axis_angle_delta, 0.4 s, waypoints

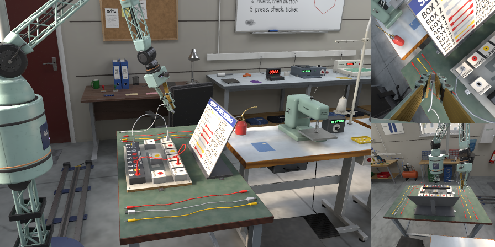R 787 330 1024, 39 4 -92, -70 -63 -32, 14. Base. Camera 489 -1459 1556, 20 92 -34, 98 -21 0

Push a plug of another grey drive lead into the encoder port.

position: -7.1 -7.4 0.9; rotation: 0.60 0.63 -0.49 23.0; gripper: 0.0
base: 0.0 0.0 0.0
